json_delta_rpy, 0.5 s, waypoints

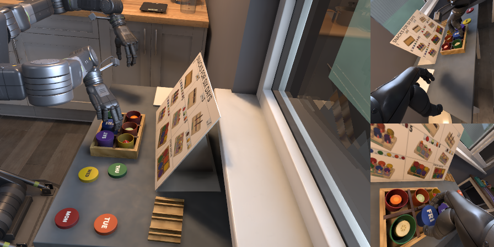R 469 -39 64, 1 -2 -100, 66 -75 2, 50, tips 15 13 124, 24 79 125, 6 79 125, -10 43 56, -22 42 51. L 480 313 143, 0 0 -100, -64 77 -1, 64, tips 15 -7 124, 24 -86 125, 6 -86 125, -10 -40 66, -21 -39 59. Base. Camera 631 -865 641, 9 82 -56, 100 -5 8

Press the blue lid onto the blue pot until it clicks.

{"right": {"position": {"x": 0.9, "y": -1.8, "z": -7.6}, "rotation": {"roll": 0.0, "pitch": 0.1, "yaw": 0.0}, "grip": 0.37, "thumb": {"thumb_x": 0.9, "thumb_y": 14.1, "thumb_z": -1.8}, "index": {"index_x": -0.7, "index_y": -6.3, "index_z": -0.8}, "middle": {"middle_x": 0.0, "middle_y": -7.1, "middle_z": -1.3}, "ring": {"ring_x": -0.2, "ring_y": 0.2, "ring_z": -0.3}, "little": {"little_x": 0.6, "little_y": -0.6, "little_z": 0.4}}, "left": {"position": {"x": -0.3, "y": -0.2, "z": 0.0}, "rotation": {"roll": 0.1, "pitch": 0.0, "yaw": 0.0}, "thumb": {"thumb_x": -0.2, "thumb_y": -0.1, "thumb_z": 0.0}, "index": {"index_x": -0.1, "index_y": 0.2, "index_z": 0.0}, "middle": {"middle_x": 0.0, "middle_y": -0.2, "middle_z": 0.0}, "ring": {"ring_x": -0.1, "ring_y": 0.1, "ring_z": 0.0}, "little": {"little_x": -0.4, "little_y": 0.0, "little_z": -0.7}}, "base": {"forward": -0.1, "left": 0.0, "turn_left": 0.0}}
